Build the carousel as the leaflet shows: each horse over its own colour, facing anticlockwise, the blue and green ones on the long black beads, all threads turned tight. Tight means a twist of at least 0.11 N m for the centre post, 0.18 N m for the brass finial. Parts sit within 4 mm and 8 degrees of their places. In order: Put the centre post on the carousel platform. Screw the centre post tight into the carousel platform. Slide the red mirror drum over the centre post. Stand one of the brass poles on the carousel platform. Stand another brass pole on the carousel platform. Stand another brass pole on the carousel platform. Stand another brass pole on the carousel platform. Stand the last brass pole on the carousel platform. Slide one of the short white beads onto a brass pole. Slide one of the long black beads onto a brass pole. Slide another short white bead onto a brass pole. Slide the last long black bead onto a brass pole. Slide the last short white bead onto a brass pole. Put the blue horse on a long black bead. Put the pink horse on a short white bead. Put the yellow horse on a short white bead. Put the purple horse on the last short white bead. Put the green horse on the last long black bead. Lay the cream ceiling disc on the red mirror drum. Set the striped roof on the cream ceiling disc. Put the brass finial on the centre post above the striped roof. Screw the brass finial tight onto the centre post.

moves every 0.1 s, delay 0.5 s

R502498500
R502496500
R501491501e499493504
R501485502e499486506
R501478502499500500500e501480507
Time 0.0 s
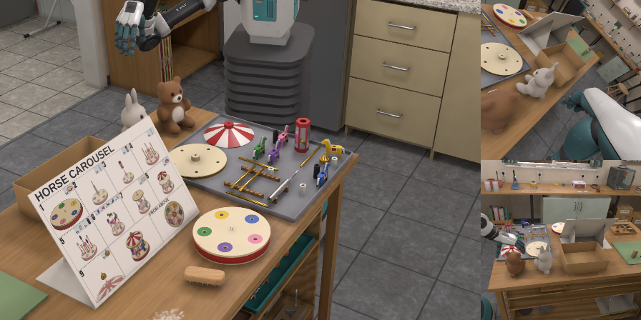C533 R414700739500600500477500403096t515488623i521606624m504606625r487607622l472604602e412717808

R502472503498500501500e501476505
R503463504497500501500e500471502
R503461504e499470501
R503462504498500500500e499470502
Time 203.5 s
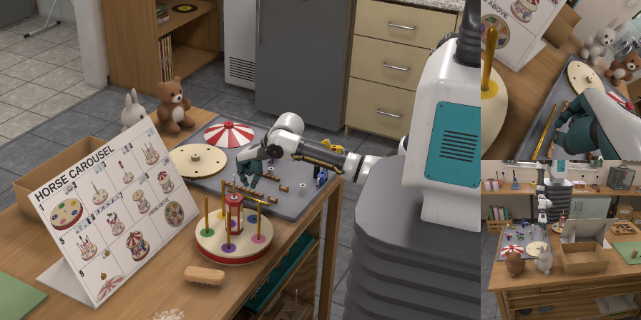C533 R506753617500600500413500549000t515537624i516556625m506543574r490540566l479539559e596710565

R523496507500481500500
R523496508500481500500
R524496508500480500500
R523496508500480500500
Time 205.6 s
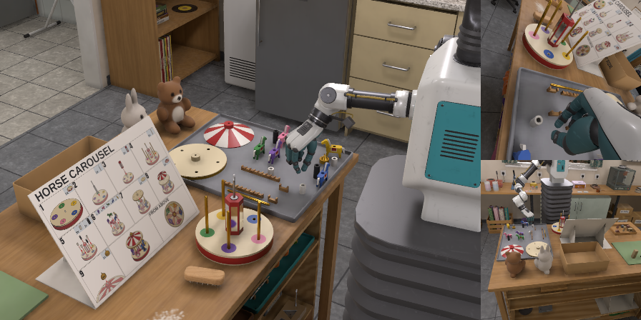C533 R542750630500600500412500453000t515537624i516556625m506543574r490540566l479539559e629686603

B500498503
B500493513
B500486527
R500500501 B499479542
B499472554
B500467563
B500464569
B500463573
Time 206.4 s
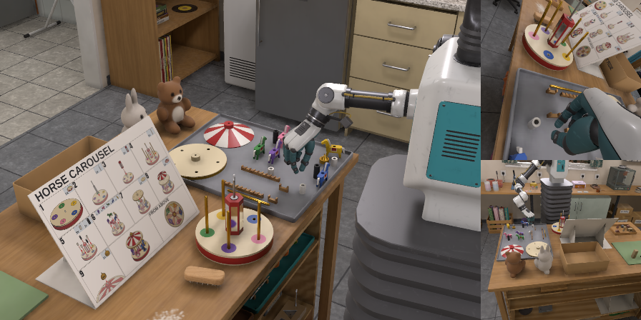C533 R538749630500600501414500449000t515537624i516556625m506543574r490540566l479539559e626686607

B500463573
B500465569
B500468562
B500473552
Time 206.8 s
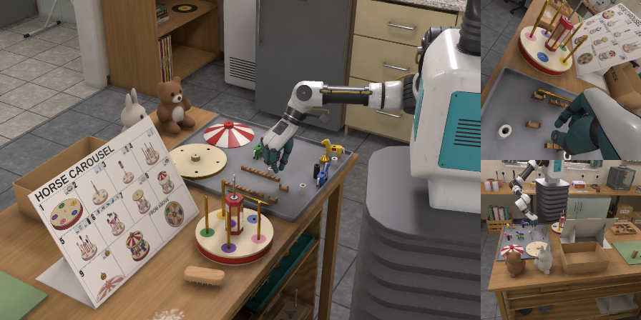C533 R524750631500600500423500437000t515537624i516556625m506543574r490540566l479539559e616686619

B500479540
B500487527
B500495511
R501497497500500500500
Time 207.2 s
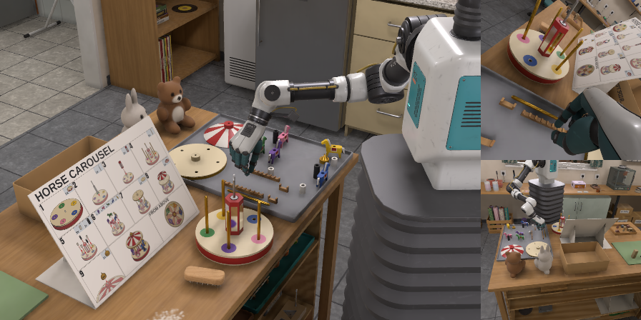C533 R503750628500600500438500422000t515537624i516556625m506543574r490540566l479539559e595686636

hold
hold
hold
hold
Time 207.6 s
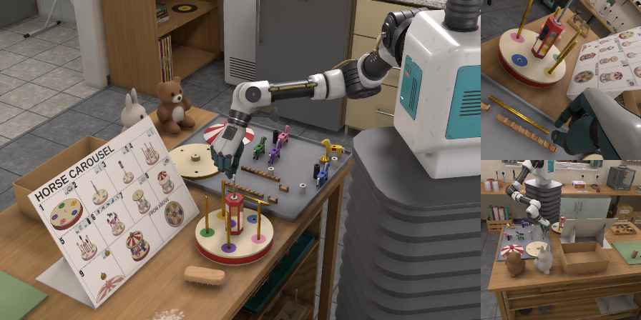C533 R492750624500600500447500415000t515537624i516556625m506543574r490540566l479539559e582686643

hold
hold
hold
hold
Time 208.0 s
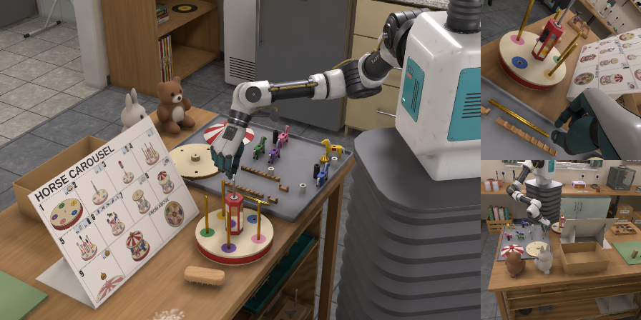C533 R493750624500600500446500416000t515537624i516556625m506543574r490540566l479539559e581686643

hold
R499505498
R498511498500499500500
R498513497
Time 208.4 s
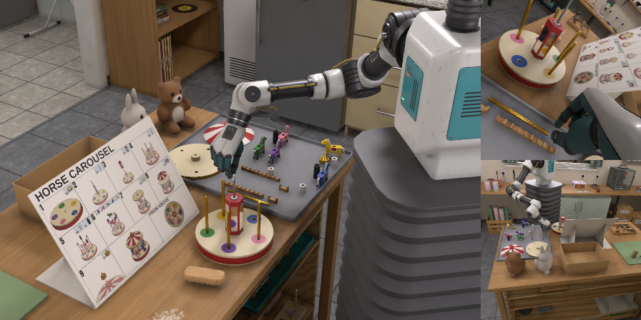C533 R492750624500600500446500416000t515537624i516556625m506543574r490540566l479539559e581686644

R498511497
R499506498
hold
R500499499
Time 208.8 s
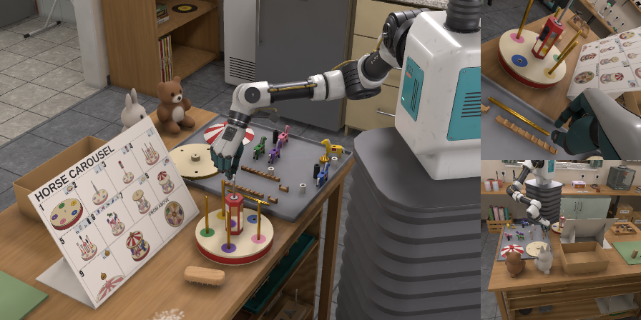C533 R492751624500600500447500415000t515537624i516556625m506543574r490540566l479539559e581686643

hold
hold
R500504499
R501510499
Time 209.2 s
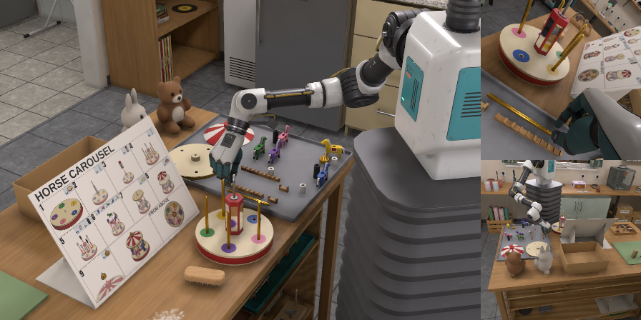C533 R492755623500600500447500415000t515537624i516556625m506543574r490540566l479539559e579690639

R501513499
R500512499
R497509501
R493506502
R490503505
R488501507
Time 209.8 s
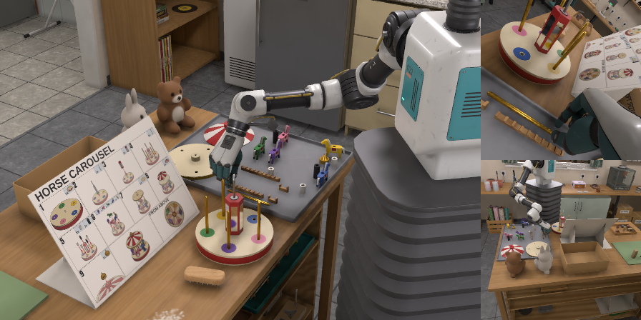C533 R492757623500600500447500415000t515537624i516556625m506543574r490540566l479539559e579691638

R487501508
R486501508
R487501508i499500500
R487501508
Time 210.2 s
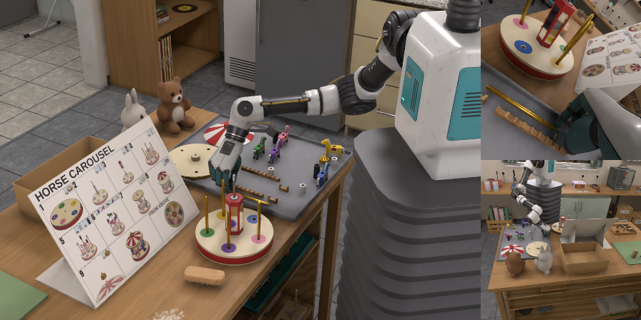C533 R490762624500600500447500415000t515538624i516556625m506543574r490540566l479539559e577693634

R487501509
R486501509
R486501508
R488501508500501500500t498499500i499501500
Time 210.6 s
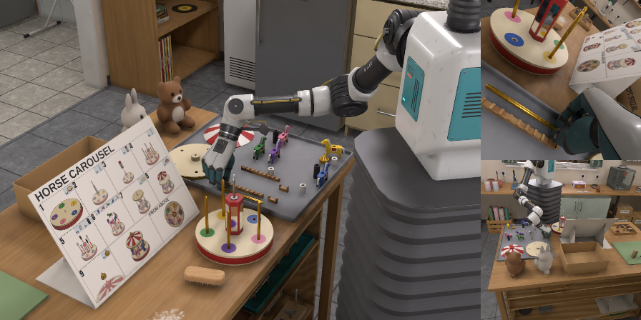C533 R485762627500600500447500415000t516537624i516556625m506543574r490540566l479539559e570693632

R495501509500505500500
R502501511501509500500i499501501
R507501513501512500500
R509501513501515500500t499500500
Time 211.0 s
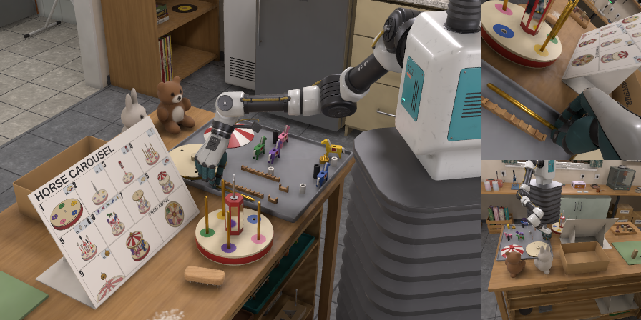C533 R480762630500600500447500415000t516537624i516556625m506543574r490540566l479539559e563692630

R509502512500517500500t501500500
R508502509500518500500
R506502507501515499500
R505500504501512499500i500497499
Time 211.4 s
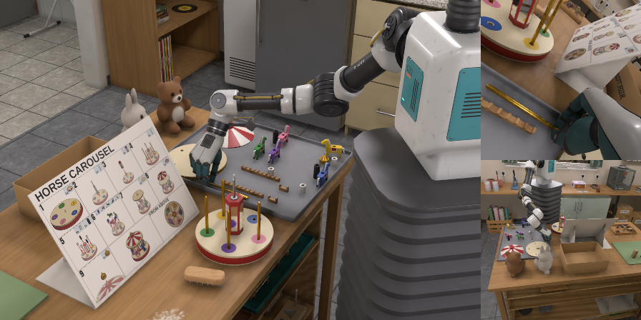C533 R477762634500600499442499418000t515537624i516557626m506543575r490540566l479539559e560691629

R503497501
R501492498i500496498
R499485498i500497498
R500480498i500499499
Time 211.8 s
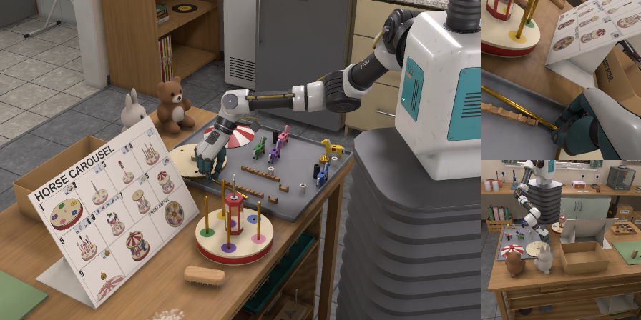C533 R479762638499600499427499432000t515537624i515559627m506543574r490540566l479539559e568691634

R501485498i500501500
R501493498i500502501
hold
hold
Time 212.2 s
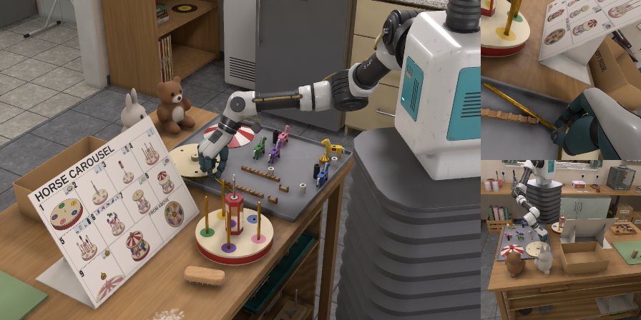C533 R480761639500600500420500440000t515537624i516556626m506543574r490540566l479539559e573691636

hold
R501498499t500499501i500502501
Rt499489503i498513503
Rt499474503i498531502
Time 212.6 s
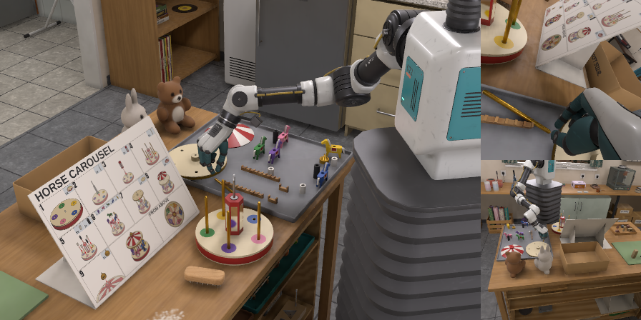C533 R480756639500600500420500440000t515537624i516556625m506543575r490540566l479539559e574689638

Rt501466501i499537499
Rt501465497i500532496
Ri501518496
Rt500485496i501510497
hold
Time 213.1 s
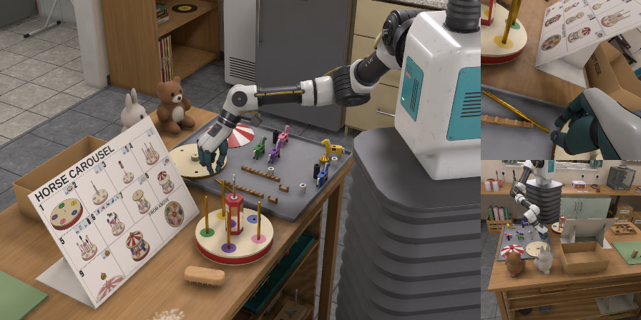C533 R480756639500600500420500440003t515534626i516561627m506543575r490540566l479539559e574689639

hold
hold
hold
hold
